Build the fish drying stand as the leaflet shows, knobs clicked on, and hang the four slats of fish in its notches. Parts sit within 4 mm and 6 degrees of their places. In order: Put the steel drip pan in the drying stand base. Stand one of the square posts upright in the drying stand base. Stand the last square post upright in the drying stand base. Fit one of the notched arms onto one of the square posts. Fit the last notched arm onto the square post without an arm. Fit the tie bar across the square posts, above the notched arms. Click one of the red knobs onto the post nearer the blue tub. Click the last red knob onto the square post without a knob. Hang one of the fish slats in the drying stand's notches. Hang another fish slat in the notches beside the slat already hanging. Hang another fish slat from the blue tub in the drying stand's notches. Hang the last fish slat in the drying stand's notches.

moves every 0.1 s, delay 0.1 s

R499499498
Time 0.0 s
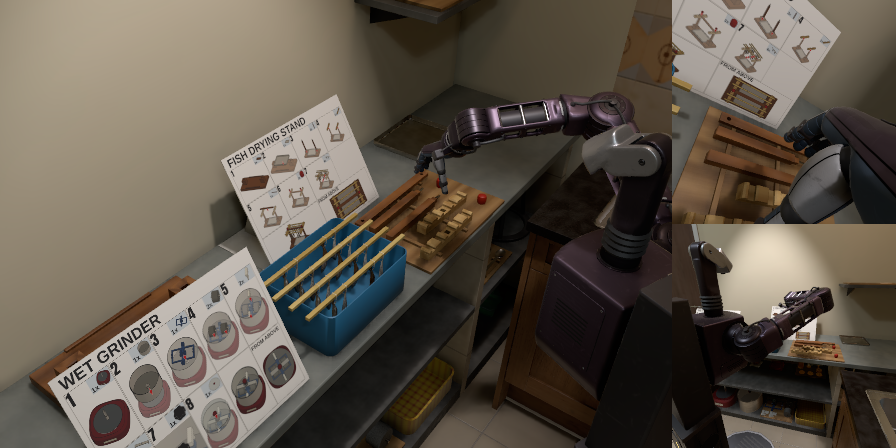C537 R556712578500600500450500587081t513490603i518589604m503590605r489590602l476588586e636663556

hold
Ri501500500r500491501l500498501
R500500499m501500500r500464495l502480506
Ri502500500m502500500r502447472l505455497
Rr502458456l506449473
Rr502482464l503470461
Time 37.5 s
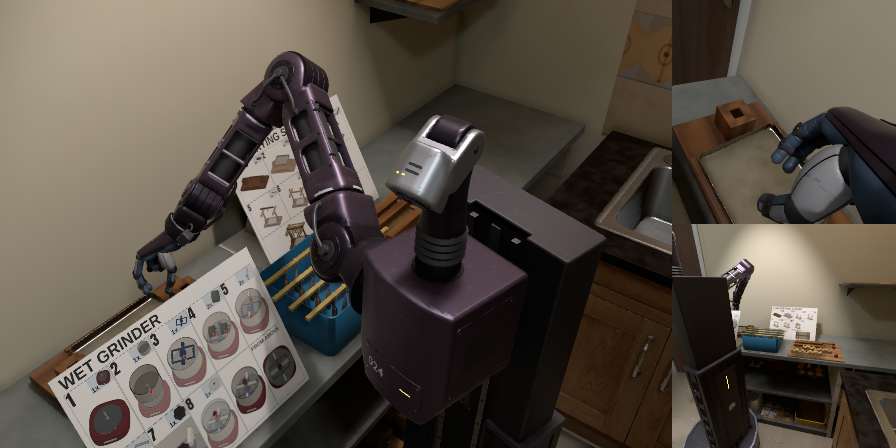C537 R422717499500596472402506519027t512520604i520559605m505560606r491534555l482533550e493626526

B461486434
R502499499500500500500 B458485429
B457486428
R501499498 B459486431
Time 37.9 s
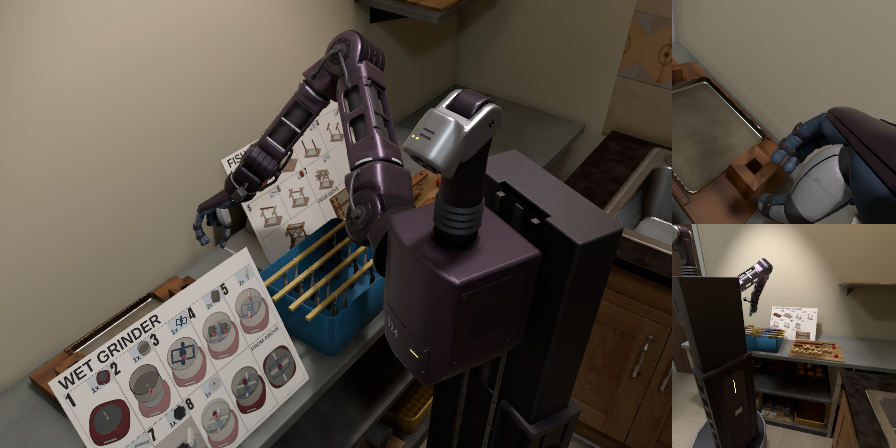C537 R444717533495596472407506536027t512520604i520559605m505560606r491534555l482533550e515626544

B463487437
B470489448
B477492461
B486495475
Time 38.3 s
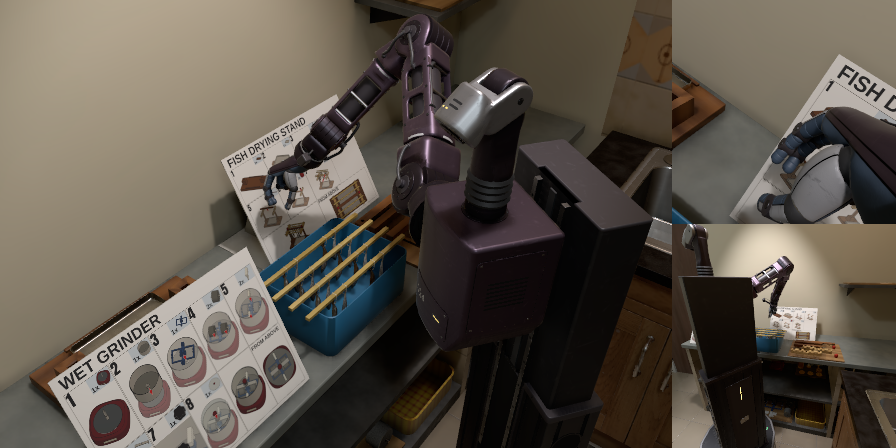C537 R475717564489596473415505552027t512520604i520559605m505560606r491534555l482533550e545626562

B494497488
B496496490
B491490479
B484482462
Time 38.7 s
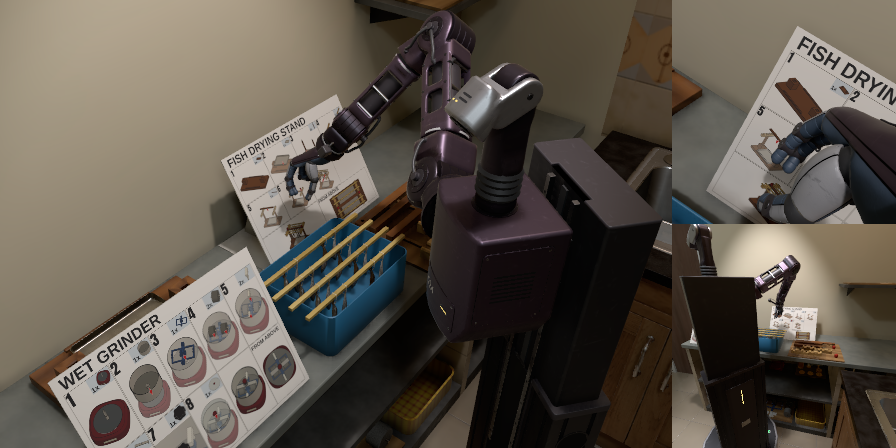C537 R484717572488596474418506558027t512520604i520559605m505560606r491534555l482533550e557626568

B477476447
B473472438
B470469431
B469468428
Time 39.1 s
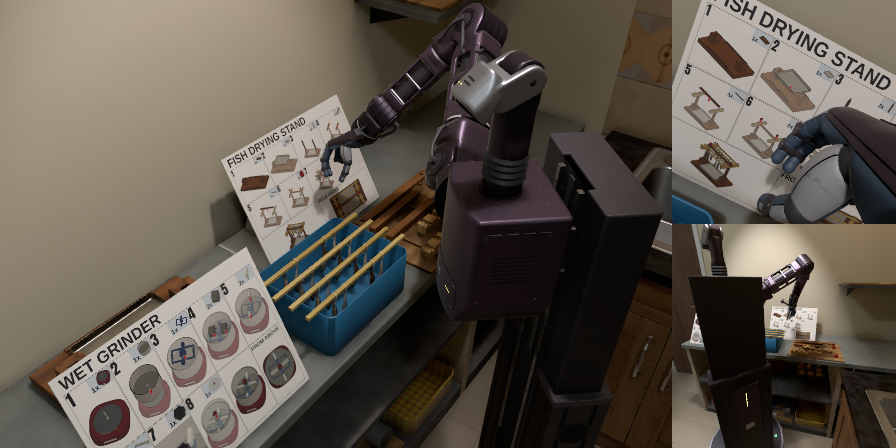C537 R506717594485596475427506568027t512520604i520559605m505560606r491534555l482533550e576626578

B469469429
B471471433
B475475442
B480480453
